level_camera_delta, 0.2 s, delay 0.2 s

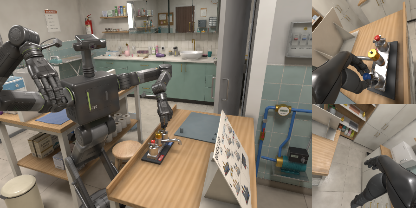R -367 238 699, 0 100 0, 72 0 -69, 96, tips 15 -12 123, 21 106 124, 4 106 125, -13 107 122, -28 104 102. L 19 575 1100, 2 100 -5, -26 5 96, 14, tips 15 -29 125, 24 -57 126, 6 -58 125, -10 -44 56, -22 -42 51. Base. Camera 703, -1 37 93, 100 4 0

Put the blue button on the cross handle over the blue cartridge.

R500500500 L501503497495499504487t502481494i498509497m499508496r500501500l501500500
